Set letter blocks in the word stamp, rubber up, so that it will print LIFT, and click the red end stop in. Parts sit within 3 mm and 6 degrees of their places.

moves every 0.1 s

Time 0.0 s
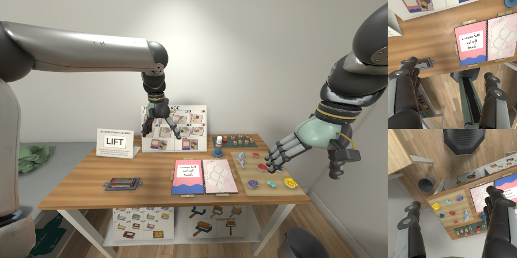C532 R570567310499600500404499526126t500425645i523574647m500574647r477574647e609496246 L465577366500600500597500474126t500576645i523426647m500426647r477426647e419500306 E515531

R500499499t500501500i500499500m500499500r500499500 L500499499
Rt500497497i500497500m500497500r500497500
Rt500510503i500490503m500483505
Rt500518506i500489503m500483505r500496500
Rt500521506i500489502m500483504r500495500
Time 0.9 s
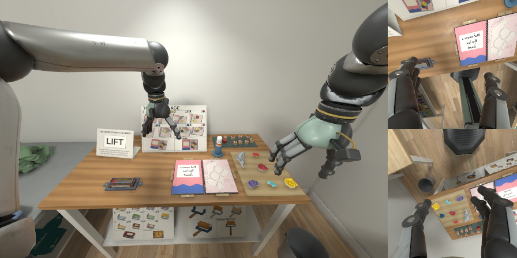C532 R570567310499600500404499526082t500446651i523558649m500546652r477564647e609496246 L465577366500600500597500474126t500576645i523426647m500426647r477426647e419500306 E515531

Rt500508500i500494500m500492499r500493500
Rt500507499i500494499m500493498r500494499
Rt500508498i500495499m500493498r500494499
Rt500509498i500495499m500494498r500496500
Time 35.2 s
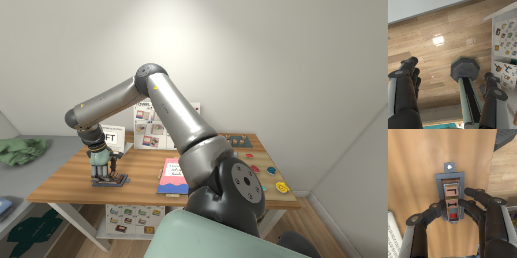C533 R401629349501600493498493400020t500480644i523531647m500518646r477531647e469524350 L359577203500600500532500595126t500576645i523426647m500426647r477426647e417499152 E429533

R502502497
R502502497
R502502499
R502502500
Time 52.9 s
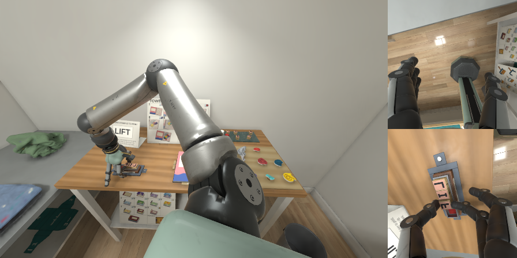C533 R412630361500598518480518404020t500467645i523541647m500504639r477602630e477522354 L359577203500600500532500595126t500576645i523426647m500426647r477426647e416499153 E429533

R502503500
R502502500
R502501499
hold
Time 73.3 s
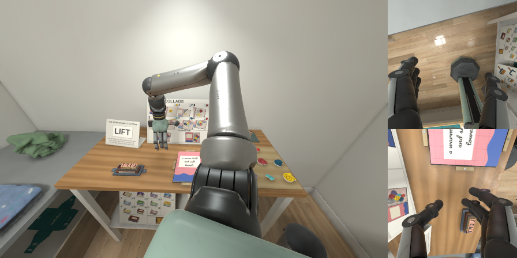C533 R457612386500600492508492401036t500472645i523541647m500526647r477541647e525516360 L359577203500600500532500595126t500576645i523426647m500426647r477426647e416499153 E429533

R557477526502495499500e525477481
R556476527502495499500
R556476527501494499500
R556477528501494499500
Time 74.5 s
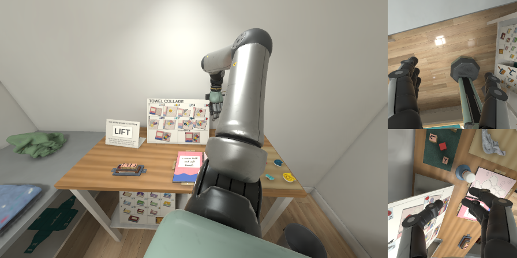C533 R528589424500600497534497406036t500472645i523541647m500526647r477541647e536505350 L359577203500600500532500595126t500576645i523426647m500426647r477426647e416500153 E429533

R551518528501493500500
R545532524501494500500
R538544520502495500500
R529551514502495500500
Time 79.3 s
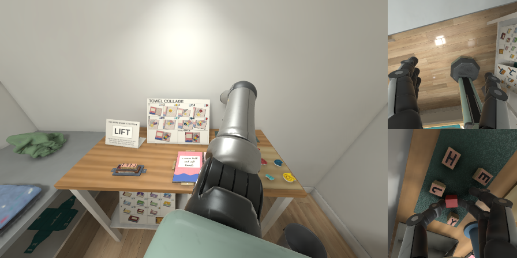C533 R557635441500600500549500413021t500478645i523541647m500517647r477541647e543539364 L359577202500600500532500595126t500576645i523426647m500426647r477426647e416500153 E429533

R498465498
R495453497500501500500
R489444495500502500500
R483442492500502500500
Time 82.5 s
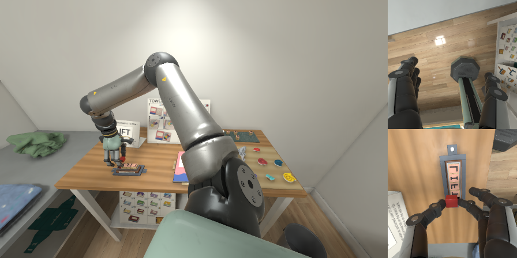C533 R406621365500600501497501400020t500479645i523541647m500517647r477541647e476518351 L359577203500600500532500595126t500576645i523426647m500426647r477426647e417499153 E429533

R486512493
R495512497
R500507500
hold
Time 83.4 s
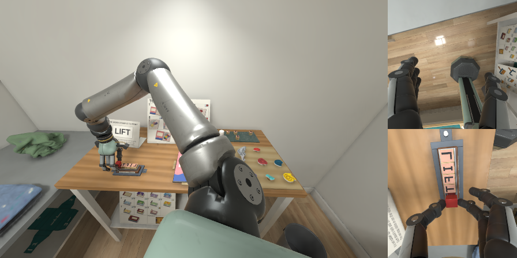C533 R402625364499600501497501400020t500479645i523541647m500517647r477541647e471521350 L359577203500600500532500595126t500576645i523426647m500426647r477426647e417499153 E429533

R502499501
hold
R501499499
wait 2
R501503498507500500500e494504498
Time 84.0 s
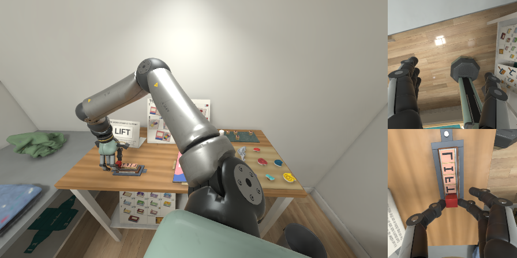C533 R402625364499600501497501400020t500479645i523541647m500517647r477541647e472521350 L359577203500600500532500595126t500576645i523426647m500426647r477426647e417499153 E429533

R502506497513500499500e491506497
R503506497510500499500
R502504498
R502503499
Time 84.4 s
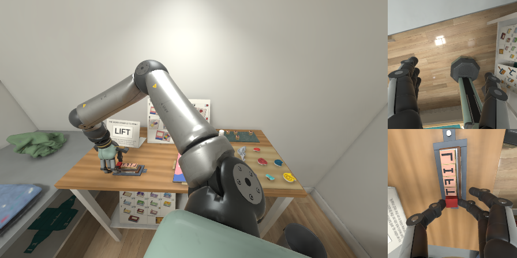C533 R402628364500599513497513401020t500479645i523541647m500517647r477541647e470522350 L359577203500600500532500595126t500576645i523426647m500426647r477426647e417499153 E429533

R501502499
R501501499
R500500498
R500500499497500500500
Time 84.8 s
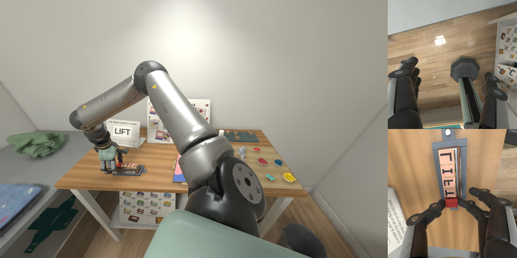C533 R402629363500599513497513401020t500479645i523541647m500517647r477541647e470522350 L359577203500600500532500595126t500576645i523426647m500426647r477426647e417499153 E429533

R500501501494500500500
R500502502493500500500
R501502501493500501500
R501501500
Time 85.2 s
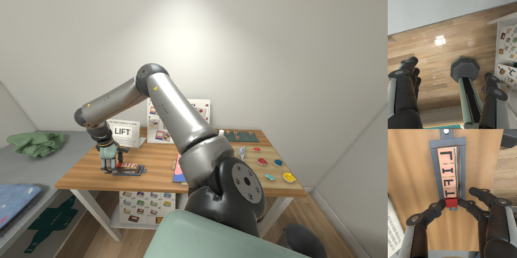C533 R402630364500600504497504400020t500479645i523541647m500517647r477541647e471524351 L359577203500600500532500595126t500576645i523426647m500426647r477426647e417499153 E429533

R501501500499500500500
hold
hold
hold
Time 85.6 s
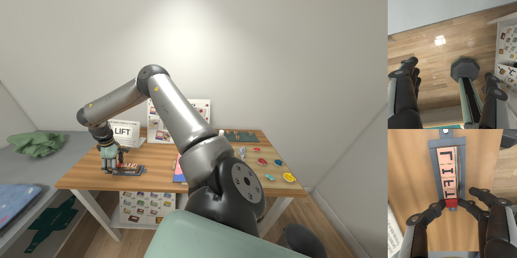C533 R402631364500600503497503400020t500479645i523541647m500517647r477541647e470525352 L359577203500600500532500595126t500576645i523426647m500426647r477426647e417499153 E429533

hold
Rt500494500m500503500
Rm500503499
Rt500495499
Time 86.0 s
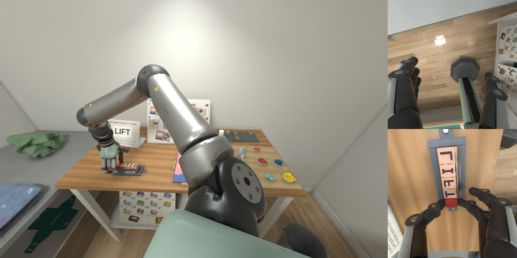C533 R402631364500600503497503400025t500476645i523541647m500519646r477541647e470525352 L359577203500600500532500595126t500576645i523426647m500426647r477426647e417499153 E429533

Rt500496500m500504500
Rt500499500
hold
Rt500501500
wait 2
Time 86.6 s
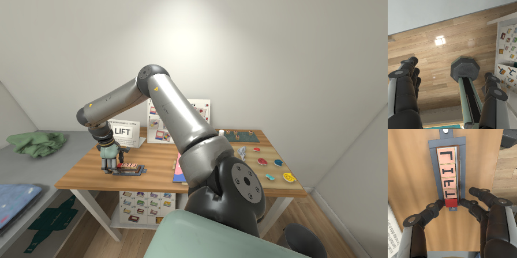C533 R402631364500600503497503400031t500473645i523541647m500522646r477541647e470525352 L359577203500600500532500595126t500576645i523426647m500426647r477426647e417499153 E429533

R501495499
R501491498
R500489495
R500489492
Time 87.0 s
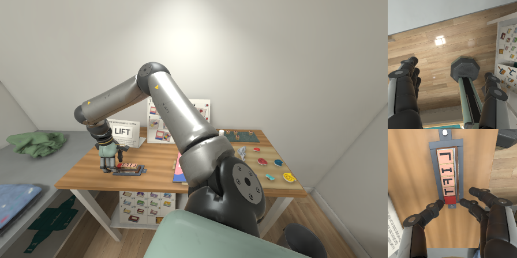C533 R402627363500600503496503400031t500474645i523541647m500522646r477541647e471523351 L359577203500600500532500595126t500576645i523426647m500426647r477426647e417499153 E429533

R500492487
R500497485
R501501488
R501503493
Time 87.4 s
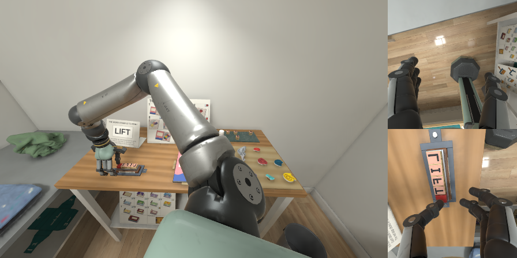C533 R402627358500600503497503400031t500474645i523541647m500522646r477541647e471522351 L359577203500600500532500595126t500576645i523426647m500426647r477426647e417499153 E429533

R501504497
R501504499
R501503500
R501504500
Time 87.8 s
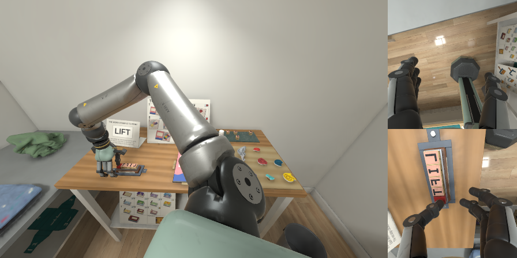C533 R402628358500600503497503400030t500474645i523541647m500522646r477541647e470522351 L359577203500600500532500595126t500576645i523426647m500426647r477426647e416499153 E429533

R501506499
R501508499
hold
R502508500
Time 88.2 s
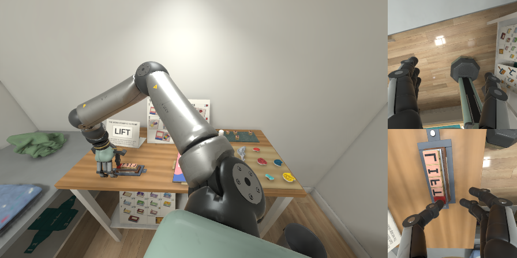C533 R401628358500600504496504400030t500474644i523541647m500522646r477541647e469523351 L359577203500600500532500595126t500576645i523426647m500426647r477426647e416500153 E429533

hold
hold
R501500500
R501493499
R501481499
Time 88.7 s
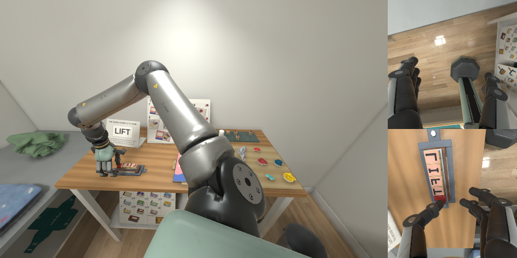C533 R402626357500600503497503400031t500474645i523541647m500522646r477541647e471522350 L359577203500600500532500595126t500576645i523426647m500426647r477426647e417499153 E429533

R502470497
R502465493
R501464489e503490496
R500468487e502495498
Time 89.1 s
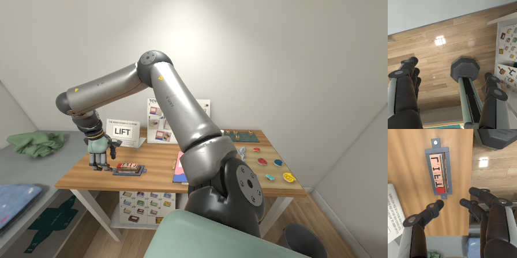C533 R401612354499600503497503400031t500474645i523541647m500522646r477541647e474516349 L359576203500600500532500595126t500576645i523426647m500426647r477426647e416499153 E429533

R500474487e500494496
R500481488
R501488491
R501494495
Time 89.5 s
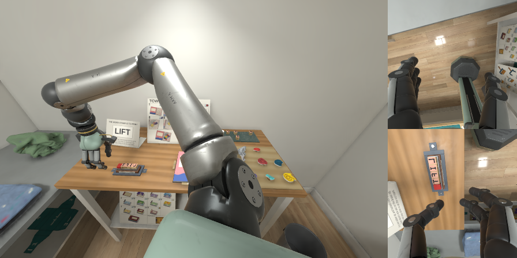C533 R401605350500600503497503400031t500474645i523541647m500522646r477541647e475513348 L359577203500600500532500595126t500576645i523426647m500426647r477426647e417499153 E429533

hold
hold
hold
hold
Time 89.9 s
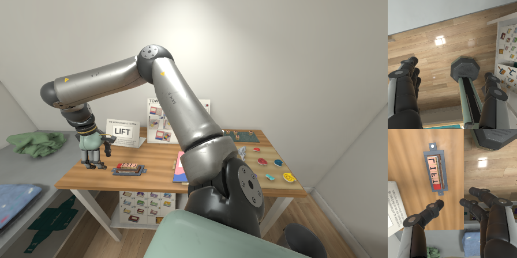C533 R401605350500600503497503400031t500474645i523541647m500522646r477541647e475513347 L359577203500600500532500595126t500576645i523426647m500426647r477426647e417499153 E429533

hold
hold
hold
hold
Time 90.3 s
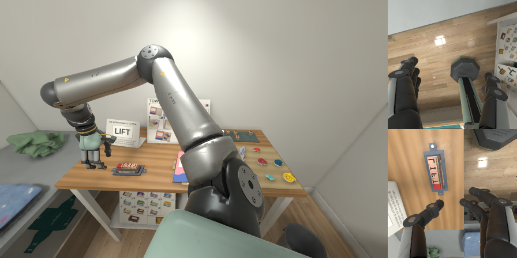C533 R401605350500600503497503400031t500474645i523541647m500522646r477541647e475513347 L359577203500600500532500595126t500576645i523426647m500426647r477426647e416499153 E429533

hold
hold
hold
hold
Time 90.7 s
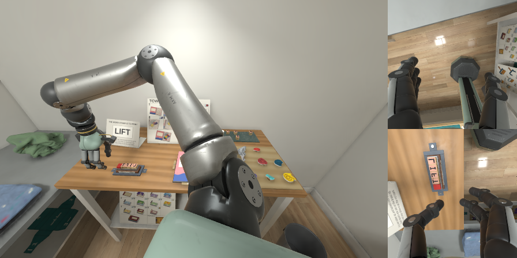C533 R401605350500600503497503400031t500474645i523541647m500522646r477541647e475513347 L359577203500600500532500595126t500576645i523426647m500426647r477426647e417499153 E429533

done
